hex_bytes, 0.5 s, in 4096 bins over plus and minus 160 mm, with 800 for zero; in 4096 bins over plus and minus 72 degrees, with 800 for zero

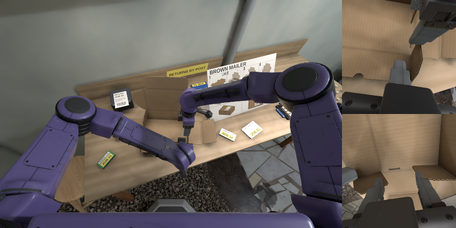R 76 655 377, 0 100 -4, 0 4 100, 61. L 46 663 286, 6 84 54, 100 0 -10, 0. Base. Head 0 55. Camera 1498, 0 82 58, 100 0 0

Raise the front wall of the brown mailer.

8007FE8007E97FD8025AC800800800800800800FFF800800800800800
